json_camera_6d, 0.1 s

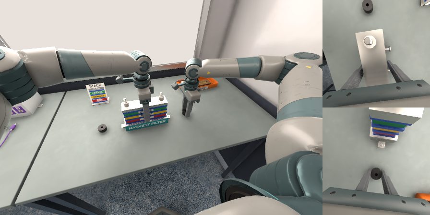R 138 25 707, 0 73 68, -26 -66 70, 38. L -79 26 632, 0 73 69, -26 -66 70, 84. Base. Head -26 43. Camera 520, 0 -73 -69
{"right": {"position": [0.138, 0.025, 0.707], "rotation": [-0.966, 0.179, -0.187, -0.259, -0.661, 0.705], "gripper": 0.038}, "left": {"position": [-0.079, 0.026, 0.632], "rotation": [-0.966, 0.178, -0.188, -0.259, -0.662, 0.704], "gripper": 0.084}, "base": [0.000, 0.000, 0.000], "head": [-0.457, 0.752]}

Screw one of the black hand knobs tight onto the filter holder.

{"right": {"position": [0.138, 0.027, 0.709], "rotation": [-0.966, 0.179, -0.186, -0.259, -0.662, 0.703], "gripper": 0.029}, "left": {"position": [-0.078, 0.026, 0.632], "rotation": [-0.966, 0.176, -0.189, -0.259, -0.661, 0.704], "gripper": 0.084}, "base": [0.000, 0.000, 0.000], "head": [-0.456, 0.752]}
